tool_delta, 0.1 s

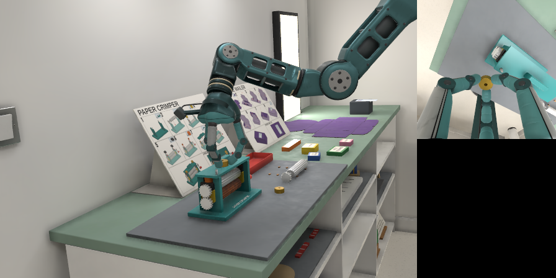R 15 253 1020, 0 100 0, 43 0 90, 22, tips 0 -21 151, 16 9 151, -17 10 151. Base. Camera 1277, -1 19 98, 100 7 0

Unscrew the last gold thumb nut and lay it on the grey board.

R488490517500500518485t500506498i491495496m510494495
